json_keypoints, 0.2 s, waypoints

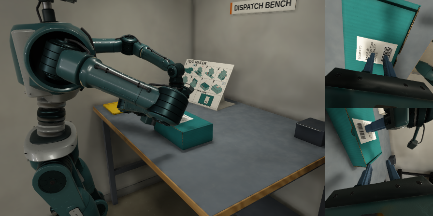R 425 -76 164, 89 16 -42, 42 8 91, 40. L 505 43 112, 1 0 -100, -99 -16 -1, 24. Base. Camera 69 -932 519, 33 88 -33, 93 -36 -3
{"right": {"points": [317.5, -95.2, 214.5, 412.1, -78.0, 136.6, 437.0, -73.5, 191.1]}, "left": {"points": [503.9, 43.0, 232.0, 482.9, 39.3, 111.8, 526.8, 46.3, 112.2]}, "base": [0.0, 0.0, 0.000]}

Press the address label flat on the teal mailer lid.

{"right": {"points": [317.8, -94.9, 213.2, 412.2, -78.0, 135.0, 437.3, -73.5, 189.5]}, "left": {"points": [494.5, 41.8, 216.5, 472.7, 38.0, 96.4, 516.6, 45.1, 96.5]}, "base": [0.2, 0.0, 0.000]}
